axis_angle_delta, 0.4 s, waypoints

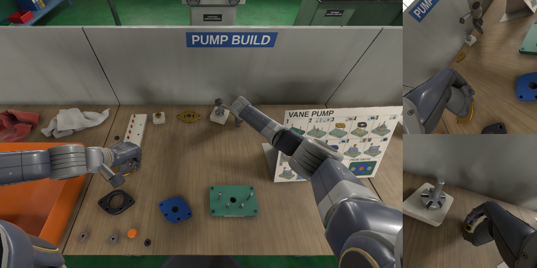R 688 -188 26, 0 0 -100, 86 -50 0, 17, tips 15 29 125, 24 60 126, 7 61 126, -10 40 66, -21 39 60. L 382 218 153, 0 -1 -100, -86 50 0, 0, tips 21 -44 81, 17 -48 125, 6 -44 75, -10 -40 66, -22 -39 60. Base. Head 0 53. Camera 108 1 706, 60 0 -80, 0 -100 0

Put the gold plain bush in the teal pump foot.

right position: 0.0 0.0 0.0; gripper: 0.1; thumb: 0.1 1.5 -0.4; index: -0.1 -0.4 -0.2; middle: -0.1 -0.7 -0.3; ring: 0.0 0.0 -0.4; little: 0.1 0.0 -0.4
left thumb: 0.0 0.0 0.0; index: 0.0 0.0 0.0; middle: 0.0 0.0 0.1; ring: 0.0 0.0 0.0; little: 0.0 0.0 0.0
base: 0.0 0.0 0.0
